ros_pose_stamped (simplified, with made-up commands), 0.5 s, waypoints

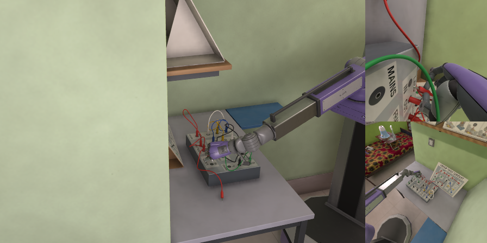R 810 -246 904, -14 -82 -56, 98 -18 1, 0, tips 16 37 105, 23 56 103, 7 32 70, -8 29 64, -17 31 56. Base. Camera 1866 964 1928, -53 -71 -47, -80 60 0
pose: {position: {x: 0.8104, y: -0.2464, z: 0.9037}, orientation: {x: 0.681, y: 0.562, z: -0.357, w: 0.305}}
gripper: {position: 0.0000}
thumb: {thumb_x: 0.0164, thumb_y: 0.0372, thumb_z: 0.1047}
index: {index_x: 0.0231, index_y: 0.0555, index_z: 0.1027}
middle: {middle_x: 0.0070, middle_y: 0.0323, middle_z: 0.0698}
ring: {ring_x: -0.0076, ring_y: 0.0285, ring_z: 0.0638}
little: {little_x: -0.0172, little_y: 0.0309, little_z: 0.0563}
base: {forward: 0.0000, left: 0.0000, turn_left: 0.000}

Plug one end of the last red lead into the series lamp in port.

pose: {position: {x: 0.8141, y: -0.2404, z: 0.9081}, orientation: {x: 0.657, y: 0.526, z: -0.395, w: 0.368}}
gripper: {position: 0.0002}
thumb: {thumb_x: 0.0186, thumb_y: 0.0462, thumb_z: 0.0992}
index: {index_x: 0.0214, index_y: 0.0480, index_z: 0.0978}
middle: {middle_x: 0.0069, middle_y: 0.0323, middle_z: 0.0702}
ring: {ring_x: -0.0078, ring_y: 0.0290, ring_z: 0.0632}
little: {little_x: -0.0159, little_y: 0.0311, little_z: 0.0571}
